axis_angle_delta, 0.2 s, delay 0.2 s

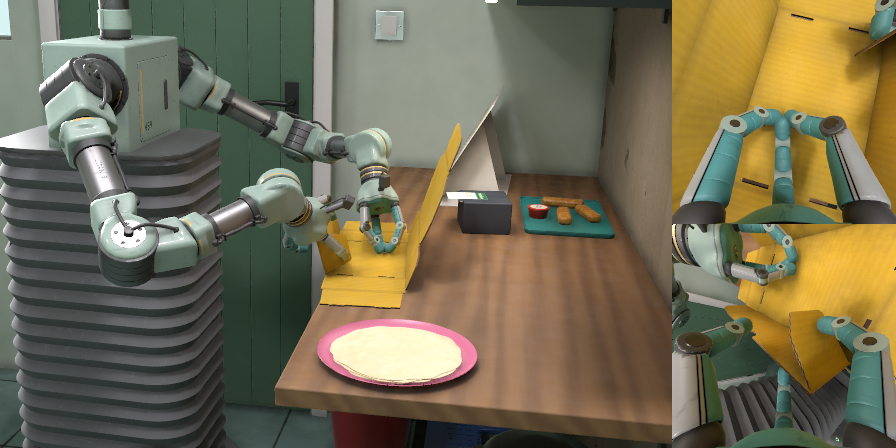R 477 -63 59, 18 81 -56, -12 -55 -83, 82, tips 0 -48 147, 43 25 147, -42 25 147. L 578 44 13, 23 -57 -79, -67 -68 30, 0, tips 0 9 145, 10 -6 145, 2 -1 139. Base. Camera 808 -1656 558, -18 94 -28, 98 20 2

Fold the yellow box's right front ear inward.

right position: -2.1 1.6 -0.4; rotation: 0.97 0.22 0.13 0.2; gripper: 8.1; thumb: 0.0 0.0 0.0; index: -0.1 -0.2 0.0; middle: 0.0 0.1 0.0
left position: -0.2 -0.1 -0.9; rotation: -0.34 0.93 0.12 0.5; gripper: 2.6; thumb: 0.0 -2.6 -1.8; index: -3.0 1.8 -2.6; middle: 1.8 1.2 -1.8
